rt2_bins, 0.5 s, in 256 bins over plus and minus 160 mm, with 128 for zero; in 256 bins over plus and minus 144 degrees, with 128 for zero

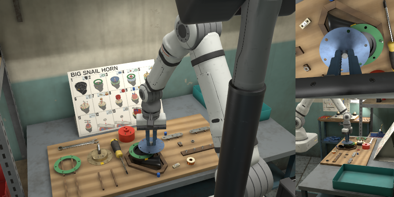R 500 86 959, -1 0 -100, 29 96 0, 13. Base. Camera -400 420 1704, 82 -29 -50, -34 -94 -1

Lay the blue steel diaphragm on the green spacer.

0 134 151 120 128 128 128 235 128 128 128
